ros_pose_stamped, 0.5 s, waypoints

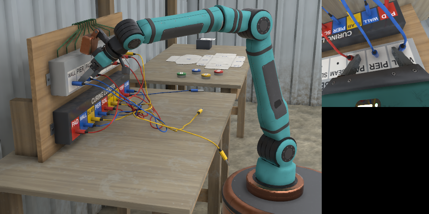R 844 315 254, 68 -20 -70, 28 96 0, 90. Camera 594 1914 637, -1 -95 -30, -100 1 -1
pose: {position: {x: 0.8437, y: 0.3155, z: 0.2540}, orientation: {x: 0.131, y: 0.913, z: -0.056, w: 0.383}}
gripper: {position: 0.0897}

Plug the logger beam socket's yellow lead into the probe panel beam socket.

pose: {position: {x: 0.7513, y: 0.3239, z: 0.2989}, orientation: {x: 0.090, y: 0.928, z: -0.032, w: 0.360}}
